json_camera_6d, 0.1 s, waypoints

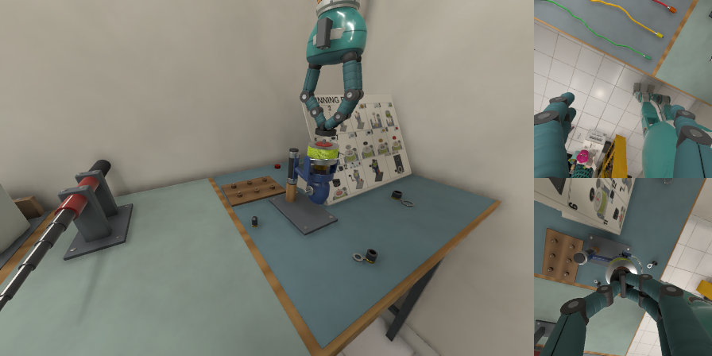R 108 -105 320, 3 92 40, 75 24 -61, 3, tips 0 -10 145, 12 10 146, -12 10 146. L -369 33 -218, 0 90 44, 62 -34 70, 126, tips 0 75 145, 12 -74 147, -12 -74 147. Base. Head -46 26. Camera 272, 0 -90 -43
{"right": {"position": [0.108, -0.105, 0.320], "rotation": [0.659, -0.322, 0.679, 0.751, 0.241, -0.615], "gripper": 0.003, "thumb": [0.000, -0.010, 0.145], "index": [0.012, 0.010, 0.146], "middle": [-0.012, 0.010, 0.146]}, "left": {"position": [-0.369, 0.033, -0.218], "rotation": [-0.781, -0.278, 0.559, 0.624, -0.342, 0.702], "gripper": 0.126, "thumb": [0.000, 0.075, 0.145], "index": [0.012, -0.074, 0.147], "middle": [-0.012, -0.074, 0.147]}, "base": [0.000, 0.000, 0.000], "head": [-0.800, 0.449]}

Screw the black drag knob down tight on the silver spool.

{"right": {"position": [0.108, -0.097, 0.322], "rotation": [0.660, -0.322, 0.679, 0.751, 0.241, -0.615], "gripper": 0.000, "thumb": [0.000, 0.014, 0.131], "index": [0.012, -0.009, 0.137], "middle": [-0.012, -0.010, 0.137]}, "left": {"position": [-0.369, 0.032, -0.219], "rotation": [-0.775, -0.277, 0.567, 0.631, -0.341, 0.697], "gripper": 0.126, "thumb": [0.000, 0.075, 0.145], "index": [0.012, -0.074, 0.147], "middle": [-0.012, -0.074, 0.147]}, "base": [0.000, 0.000, 0.000], "head": [-0.800, 0.449]}
